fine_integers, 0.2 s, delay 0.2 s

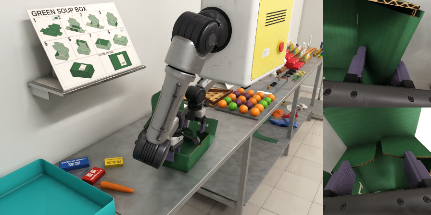R 303 -167 91, 1 0 -100, -98 -17 -1, 83. L 256 59 55, -2 11 -99, -18 98 12, 38. Base. Camera -441 942 763, 60 -70 -39, -76 -65 0
30305,-16702,9128,-24000,20144,-116,8337,25635,5857,5462,2808,-31124,-1796,3762,0,0,0

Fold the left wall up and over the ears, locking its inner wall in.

29989,-16828,8035,-24074,20238,25,8500,25338,7109,4581,2815,-31020,-2694,2322,2,-16,-2
